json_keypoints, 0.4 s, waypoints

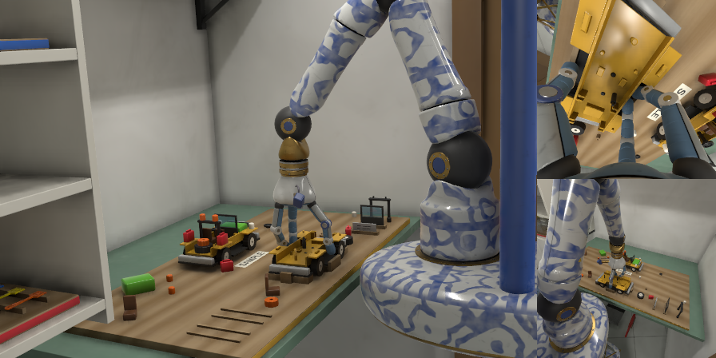R 399 -11 58, 3 1 -100, 100 2 3, 56, tips 0 -78 146, 10 11 146, -12 9 146. Base. Camera -203 1212 471, 46 -86 -20, -89 -46 -6
{"arm": {"points": [395.1, -12.7, 178.0, 360.7, -12.1, 56.9, 436.9, -10.7, 59.2], "thumb": [0.0, -78.3, 146.2], "index": [9.8, 11.2, 145.9], "middle": [-12.0, 9.2, 146.2]}, "base": [0.0, 0.0, 0.000]}

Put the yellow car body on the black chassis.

{"arm": {"points": [399.3, -13.0, 178.0, 359.5, -12.6, 56.7, 446.1, -11.1, 59.3], "thumb": [0.0, -89.1, 143.3], "index": [13.0, 11.7, 147.5], "middle": [-17.6, 7.3, 147.0]}, "base": [0.1, 0.1, 0.000]}
